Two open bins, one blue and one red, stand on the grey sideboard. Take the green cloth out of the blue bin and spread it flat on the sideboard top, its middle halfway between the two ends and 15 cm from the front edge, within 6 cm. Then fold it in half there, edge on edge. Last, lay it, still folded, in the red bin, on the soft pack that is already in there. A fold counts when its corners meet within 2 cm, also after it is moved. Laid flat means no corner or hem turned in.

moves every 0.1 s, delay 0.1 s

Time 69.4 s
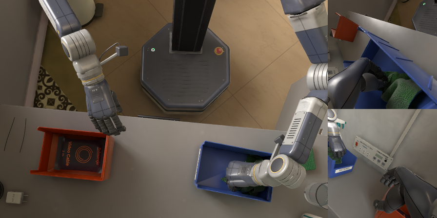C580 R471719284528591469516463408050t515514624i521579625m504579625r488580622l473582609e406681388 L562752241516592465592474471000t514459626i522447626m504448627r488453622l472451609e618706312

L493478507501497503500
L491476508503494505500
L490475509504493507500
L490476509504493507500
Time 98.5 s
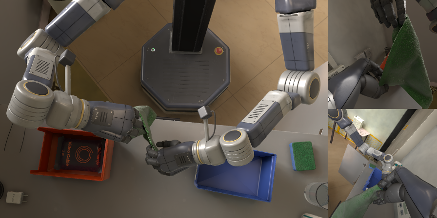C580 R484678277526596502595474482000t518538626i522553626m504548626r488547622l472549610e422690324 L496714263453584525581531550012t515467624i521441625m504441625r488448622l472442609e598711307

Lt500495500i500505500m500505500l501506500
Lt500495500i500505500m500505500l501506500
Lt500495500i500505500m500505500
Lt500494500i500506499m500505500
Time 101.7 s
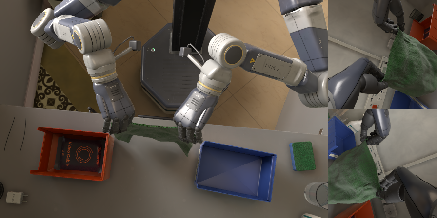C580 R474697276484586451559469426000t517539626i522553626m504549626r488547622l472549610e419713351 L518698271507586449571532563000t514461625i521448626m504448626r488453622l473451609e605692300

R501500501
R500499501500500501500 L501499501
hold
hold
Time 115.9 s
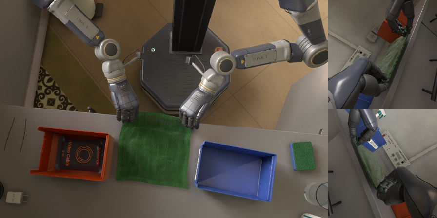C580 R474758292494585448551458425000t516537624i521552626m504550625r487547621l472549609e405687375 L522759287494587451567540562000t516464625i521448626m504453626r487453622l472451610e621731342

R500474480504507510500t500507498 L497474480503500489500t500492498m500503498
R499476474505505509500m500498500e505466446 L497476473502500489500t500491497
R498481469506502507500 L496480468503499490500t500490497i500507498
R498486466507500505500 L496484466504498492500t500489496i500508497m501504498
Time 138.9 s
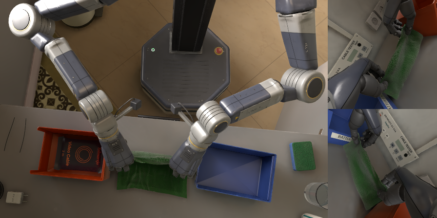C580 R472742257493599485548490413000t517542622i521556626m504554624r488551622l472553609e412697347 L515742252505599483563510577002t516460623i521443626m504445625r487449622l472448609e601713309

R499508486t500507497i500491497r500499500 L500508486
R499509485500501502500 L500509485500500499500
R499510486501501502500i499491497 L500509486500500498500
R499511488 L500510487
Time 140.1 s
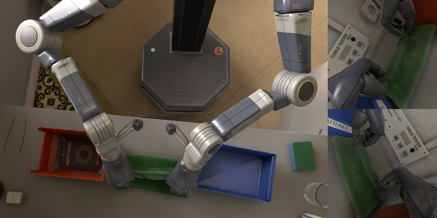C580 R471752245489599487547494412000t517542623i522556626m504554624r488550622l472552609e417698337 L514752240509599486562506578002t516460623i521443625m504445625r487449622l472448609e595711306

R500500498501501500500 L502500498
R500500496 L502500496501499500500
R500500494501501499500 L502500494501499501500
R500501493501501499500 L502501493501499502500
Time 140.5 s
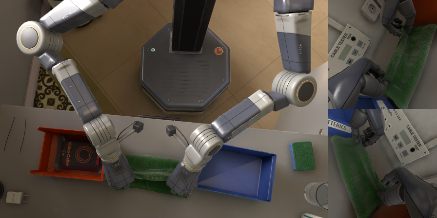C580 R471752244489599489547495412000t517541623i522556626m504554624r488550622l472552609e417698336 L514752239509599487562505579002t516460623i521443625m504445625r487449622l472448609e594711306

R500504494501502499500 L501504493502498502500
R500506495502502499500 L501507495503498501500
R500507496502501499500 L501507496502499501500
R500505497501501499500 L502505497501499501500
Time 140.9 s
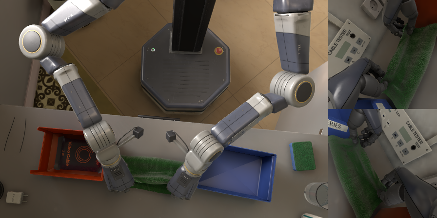C580 R471754241491599491544496411000t517541623i522556626m504554624r488550622l472552609e419699333 L514754237507599490560504580002t516460623i521443625m504445625r487449622l472448609e593711305

R500503499 L502503499
hold
hold
hold
R500501502501500500500 L501502501
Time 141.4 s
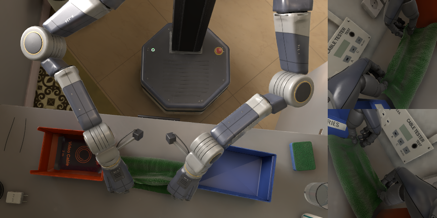C580 R471755240492599492544496410000t517541623i522556626m504554624r488550622l472552609e420699333 L514755236507599490559504580002t516460623i521443625m504445625r487449622l472448609e592711306

R501503502 L501504501501499500500e499498499
R501506502501501499500 L502507501502499500500e498498499
R501507502502502499500i499492497 L501507500502499501500e497500500
R501505501t499502499i499497498m500503500r500505500l500505501 L500506499501499501500t499497499i499503499m500499500r500496500l499495501
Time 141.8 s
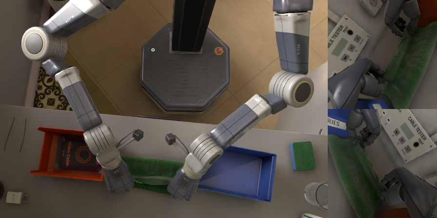C580 R471757241493600494543497410000t517541623i522556626m504554624r488550622l472552609e420700333 L514757236506600492559502581002t516461623i521443625m504445625r487449622l472448609e592711305

R501502500t498491501i499506500m500510501r500510500l499512501 Lt499507501i500494500m500491500r500493500l499487501
R501500499t498484502i500512500m500513501r500521501l500514500 L500500499t499514501i500488500m500487500r500481501l500484500
R502499498t499484502i500513500m500512501r500515500l501514499 L499499499t499515501i500488500m500489500r500485500l501489499
R503499498i500508500l500509499 L499499499i500493500l501493499
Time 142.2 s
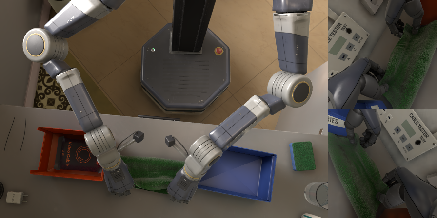C580 R471758240493600495542498409019t515530624i521564625m504565625r487565622l472565610e421700332 L514759235506600493558502582021t515470624i521435625m504434625r487436623l472434610e591711305

R502499498l501505500 L499499498t500503500i500498500l500496500
R502498498t500499500 L499498498l500497500
R502498497 L499498498
R502498495 L499498495
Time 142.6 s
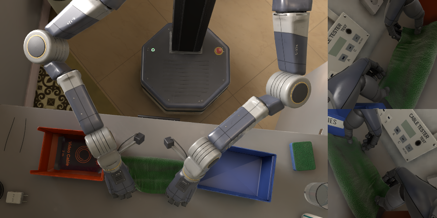C580 R472758239493600495542498409030t515524624i521569625m504569626r488569622l473572610e422700331 L513758234506600493558502581030t515476624i521430625m504431625r487431622l472428609e590710305

R502497492 L498497492
R502496488499500501500 L498496489500500499500
R501495487e506493487 L498495487499500499500
R501491489499499502500 L498491489498501499500
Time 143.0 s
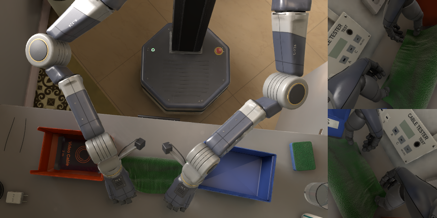C580 R472757234492600494542498409030t515524624i521569625m504569626r488569622l473572610e424700328 L512757230507600493558502581030t515476624i521430625m504431625r487431622l472428609e587708303

R501486491497497503500 L499487492497502498500
R502479496495495504500 L500479496494505497500
R501474500494493504500 L501475500493507497500
R501477502495494504500 L501477502494506498500
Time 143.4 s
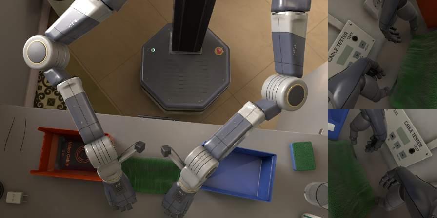C580 R472750231488599489547496412030t515524624i521569625m504569626r488569622l473572610e424696325 L511751226510599486562505578030t515476624i521430625m504431625r487431622l472428609e585705301

R501485502496496503500 L500484502496504498500e504493498
R501493501 L501493501498502499500e502494498
L501498501
hold
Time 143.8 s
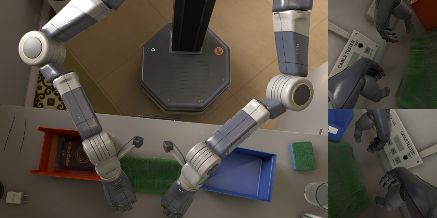C580 R472745231486598483552493415030t515524624i521569625m504569626r488569622l473572610e422693326 L512745226511598481566507574030t515476624i521430625m504431625r487431622l472428609e587702301

hold
R501499503500498500500t500496500i500504500m500504500r500504500l500504500 L503495504500502501500
R502499504500495500500t500494500i500506500m500506500r500506500l500506500 L507490508499503501500
R503500505501492499500 L511482512498504502500
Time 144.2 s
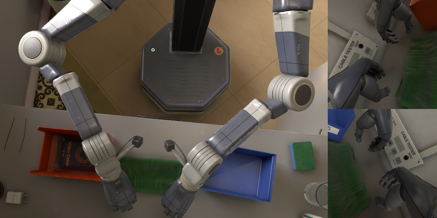C580 R472745231486598483554493416035t515522624i521572625m504572626r488572622l473574610e422693326 L512744227510598480568508573030t515476624i521430625m504431625r487431622l472428609e588702301

R503502506502489499500r500503500 L515476517499506504500
R503503508503486500500 L520470522499508505500
R504504510503484499500e501502499 L523466527498509506500
R505504510503483499500 L525466530498510508500e538505514
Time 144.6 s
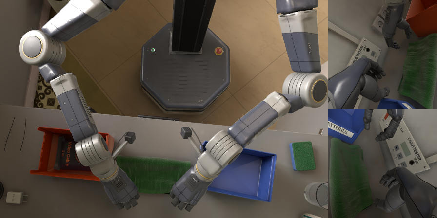C580 R473747234490598485568495427042t515518624i521575625m504575626r487576622l473578610e422694327 L518733234502597477574514566030t515476624i521430625m504431625r487431622l472428609e599704303

R504503510503483499500 L527469532500509509500
R505503510503483499500 L529472533501509509500
R505504510503483499500 L529474535501508510500
R505504510503482499500 L529476535502508510500
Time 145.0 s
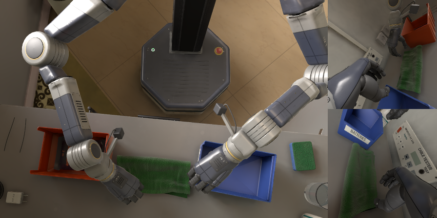C580 R475748238496599487584497447042t515518624i521575625m504575626r487576622l473578610e423696327 L530720248486596476580525555030t515476624i521430625m504431625r487431622l472428609e616708311

R505503510502482499500 L528478533502507510500
R505504509502483498500 L523482528501506509500e519509524
R504504509503484499500 L518486522501505506500e514506518
R503503508503485499500 L511491514501503504500
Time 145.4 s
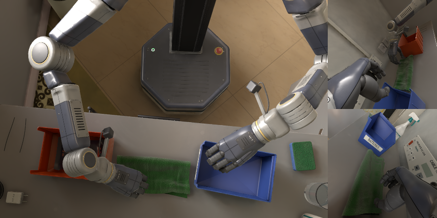C580 R478750242501600491595496470042t515518624i521575625m504575626r487576622l473578610e426699324 L540711261471593479580536548030t515476624i521431625m504431625r487431622l472428609e626714323

R503503507502487500500 L506495508501502502500
R502502505502492500500 L502498504501501501500
R501501504501495500500 L501499501
hold
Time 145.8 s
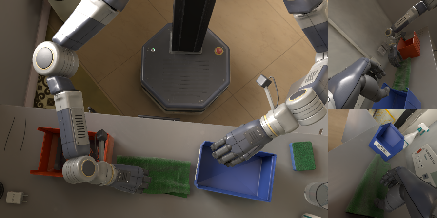C580 R478752244503600494599497486042t515518624i521575625m504575626r487576622l473578610e429699321 L542709264467593481580538546030t515476624i521430625m504431625r487431622l472428609e628715327

hold
hold
R500501501
R500503501
R500507501e502500498
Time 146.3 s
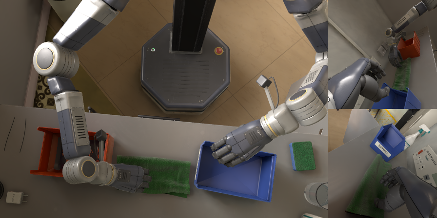C580 R479752244503600494599497488042t515518624i521575625m504575626r487576622l473578610e429699321 L542709264467593481580538546030t515476624i521430625m504431625r487431622l472428609e628715327

R500510501
R500511501500500500500
R500513501
R500512501
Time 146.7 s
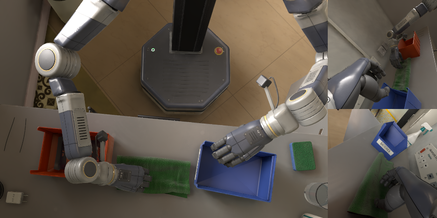C580 R479757244503600494599497488042t515518624i521575625m504575626r487576622l473578610e430700321 L542709264467593481580538546030t515476624i521430625m504431625r487431622l472428609e628715327

R500511501
R501508501
R501504501
R500501501
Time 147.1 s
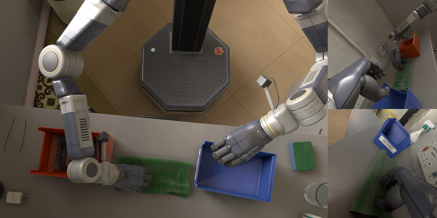C580 R479761244503600494599497488042t515518624i521575625m504575626r487576622l473578610e432702321 L542709264467593481580538546030t515476624i521430625m504431625r487431622l472428609e628715327

hold
Rt500506500i500495500m500494500r500495500l500497500
hold
Ri500495500m500494500r500495500l500497500
Rt500505500i500495500m500494500r500495500l500497500
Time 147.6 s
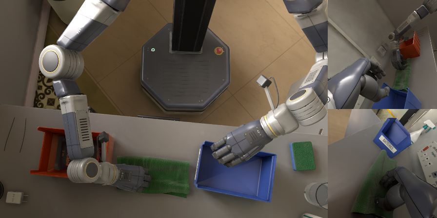C580 R479762244503600494599497488033t515523624i521571625m504570626r488571622l473575610e432702321 L542709264467593481580538546030t515476624i521430625m504431625r487431622l472428609e628715327

Ri500495500m500494500r500495500l500496500
Rt500505500i500494500m500494500r500495500l500496500
Rt500505500i500494500m500494500r500495500l500496500
Rt500505500i500494500m500494500r500495500l500495500
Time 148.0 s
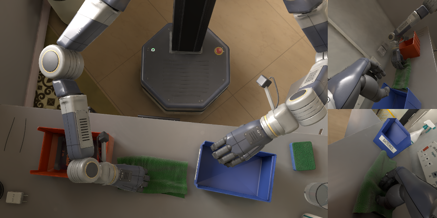C580 R479762244503600494599497488024t515526625i521566626m504564626r488566622l473571610e432702321 L542709264467593481580538546030t515476624i521430625m504431625r487431622l472428609e628715327

Rt500505500i500494500m500494500r500495500l500495500
Rt500505500i500494500m500494500r500494500l500494500
Rt500506499i500493499m500493499r500494500l500494500
Rt500506499i500493499m500493499r500494500l500494500
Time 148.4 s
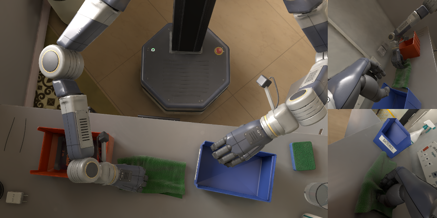C580 R479762244503600494599497488011t515532625i521558626m504556626r487558622l472564610e432702321 L542709264467593481580538546030t515476624i521430625m504431625r487431622l472428609e628715327

Rt500506499i500493499m500493499r500494500l500494500
Rt500502499m500493499r500494500l500494500
Ri500493499m500493499r500494500l500494500
R500501501i500493499m501498499r500495499l500494499
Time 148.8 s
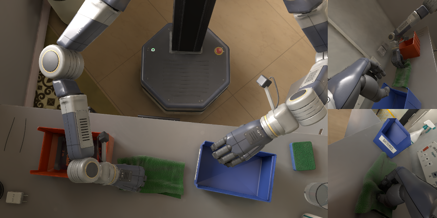C580 R479761244503600494599497488007t514531625i521554626m503551627r487551622l472556610e432702321 L542709264467593481580538546030t515476624i521430625m504431625r487431622l472428609e628715327

Rm501497498l500494499
Rt501510498m501496498
Rt502516497i499495498m500494498
Rt502519495i499493497m500494497
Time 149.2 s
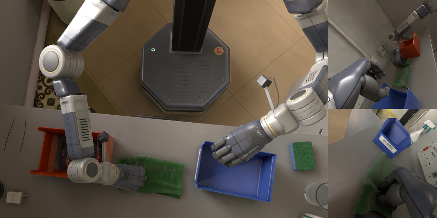C580 R479762244503600494599497488006t514529625i522550626m504550626r487547621l472549609e432702321 L542709264467593481580538546030t515476624i521430625m504431625r487431622l472428609e628715327

Rt502519495m500493497
Rt502519494i499492497m501493497
hold
Rt502520494
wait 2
R500498502
R500495502
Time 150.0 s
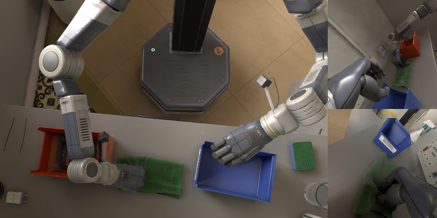C580 R479761244503600494599497488004t514530625i521549625m504549627r487547621l472549609e432702321 L542709264467593481580538546030t515476624i521430625m504431625r487431622l472428609e628715327

R500490502
R500485503
R499480505499500499500e492491503
R498476506499500498500
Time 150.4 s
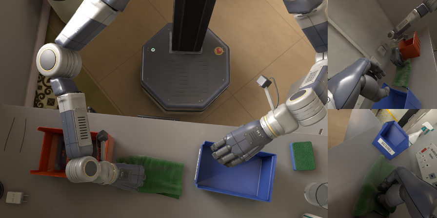C580 R479757245503600494599496488004t514530625i521549625m504549627r487547621l472549609e430701321 L542709264467593481580538546030t515476624i521430625m504431625r487431622l472428609e628715327

R497473508499500497500
R496471509498500496500
R495469511498499495500
R494469511498499494500e489495511
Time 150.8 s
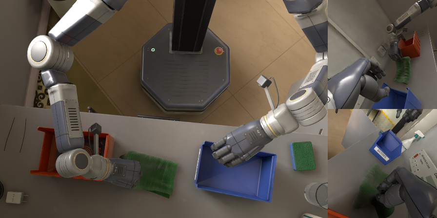C580 R477747248507599492599492488004t514530625i521550625m504549627r487547621l472549609e425698325 L542709264467593481580538546030t515476624i521430625m504431625r487431622l472428609e628715327

R492470511498500494500e489493510
R490470510498500495500
R488470510498499495500
R487472509499499495500
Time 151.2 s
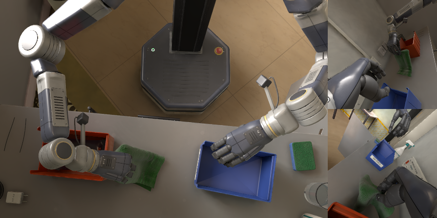C580 R473732252516598488598483489004t514531625i521550625m504550627r487547621l472549609e420696330 L542709264467593481580538546030t515476624i521430625m504431625r487431622l472428609e628715327

R488475508499499496500
R490479506499500497500e494492504
R493484505499500497500
R496490504
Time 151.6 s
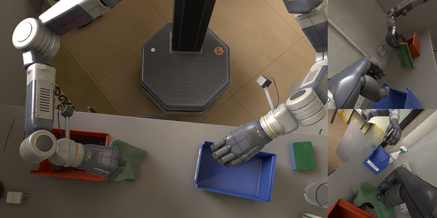C580 R468722255522597487597477490004t514531625i521550625m504550627r487547621l472549609e417694334 L542709264467593481580538546030t515476624i521430625m504431625r487431622l472428609e628715327

Rt502519495
R500498501
hold
hold
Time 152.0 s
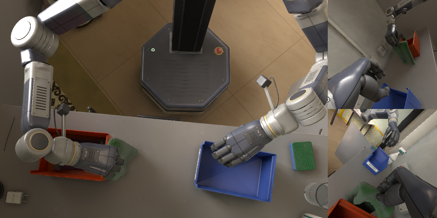C580 R468720256523596487597476490004t514531625i521550626m504550627r487547621l472549609e416693334 L542709264467593481580538546030t515476624i521430625m504431625r487431622l472428609e628715327

hold
hold
hold
hold
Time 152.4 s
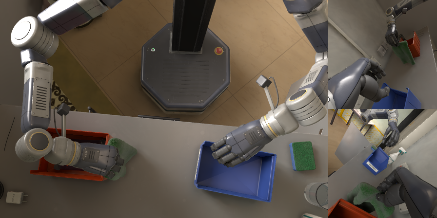C580 R468720256523596487597476490004t514531625i521550626m504550627r487547621l472549609e416693334 L542709264467593481580538546030t515476624i521430625m504431625r487431622l472428609e628715327

hold
hold
hold
hold
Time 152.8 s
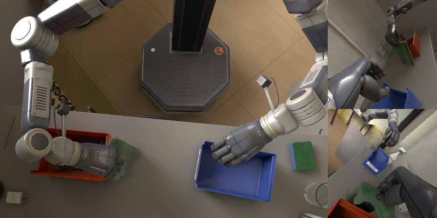C580 R468720256523596487597476490004t514532625i521550626m504550627r487547621l472549609e416693334 L542709264467593481580538546030t515476624i521430625m504431625r487431622l472428609e628715327

hold
hold
hold
hold
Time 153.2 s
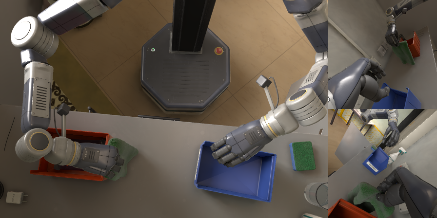C580 R468720256523596487597476490004t514532625i521550626m504550627r487547621l472549609e416693334 L542709264467593481580538546030t515476624i521430625m504431625r487431622l472428609e628715327

hold
R499498501
R496495502
R493493503500500501500
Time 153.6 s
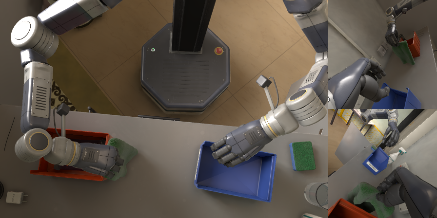C580 R467720256523596487597476490004t514532625i521550626m504550627r487547621l472549609e416693334 L542709264467593481580538546030t515476624i521430625m504431625r487431622l472428609e628715327

R489492504
R484493504500500502500
R480496504500500502500
R478500504501499502500
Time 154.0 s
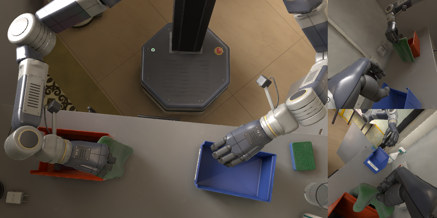C580 R463717257521597487597478490004t514531625i521550626m504550627r487547621l472549609e415691335 L542709264467593481580538546030t515476624i521430625m504431625r487431622l472428609e628715327

R477503505501499503500e497493502
R477506504500500503500e497495503
R477508504500500503500e498497502
R479510503500499503500e499498502
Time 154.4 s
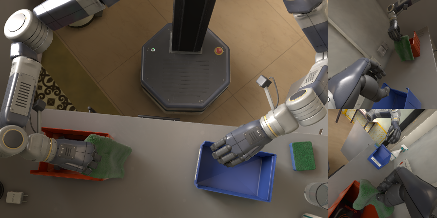C580 R451719258517598488598482491004t514531625i521550626m504550627r487547621l472549609e413689337 L542709264467593481580538546030t515476624i521430625m504431625r487431622l472428609e628715327

R480512503500499503500
R481513503
R481514503501500502500
R482514503501500503500
